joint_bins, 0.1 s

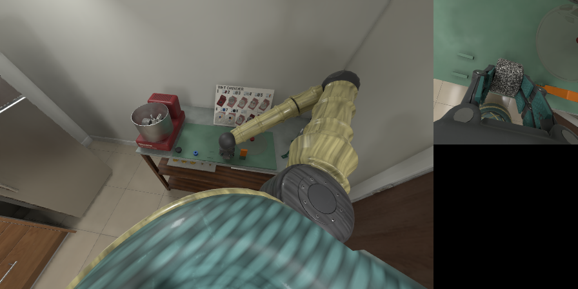R joints 100 78 41 135 41 71 120, 472 -432 80, 23 -27 -94, -75 -66 0, 52. Torso joints 797. Base. Head -39 52. Camera 108 -49 839, 47 -39 -79, -64 -77 0

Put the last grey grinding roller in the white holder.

130 129 129 129 131 130 126 95 128 128 128 128 128 128
